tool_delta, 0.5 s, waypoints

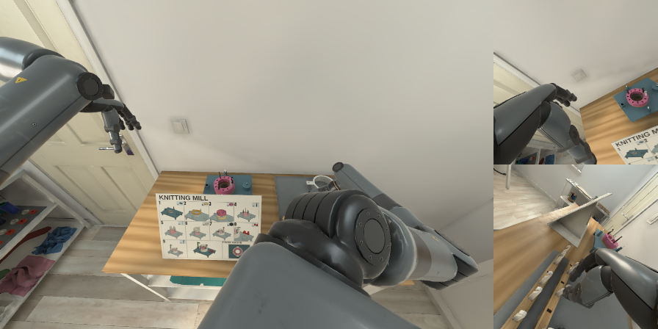R 314 675 434, -1 100 0, -100 0 4, 6, tips 25 31 124, 25 62 125, 6 44 75, -13 41 67. L -347 257 407, -1 100 0, 15 0 -99, 96, tips 17 13 122, 29 -106 123, 6 -107 125, -18 -107 121. Base. Head -58 42. Camera 1587, 0 67 74, 100 0 0

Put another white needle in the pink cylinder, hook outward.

R499500514501500501499t500503500i500499500m500500500r500500499 L500500500 B500500500
